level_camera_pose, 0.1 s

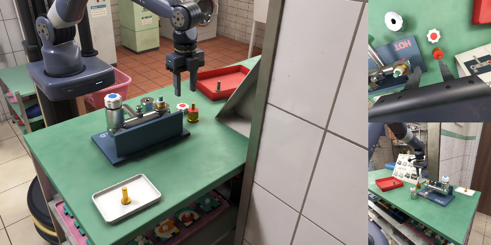R 6 428 868, 0 100 0, 81 0 58, 47. Base. Camera 552, 0 54 84, 100 -1 0
R502607467500600500581500558047 B500500500

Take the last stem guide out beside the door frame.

R492600461500600500581500558047
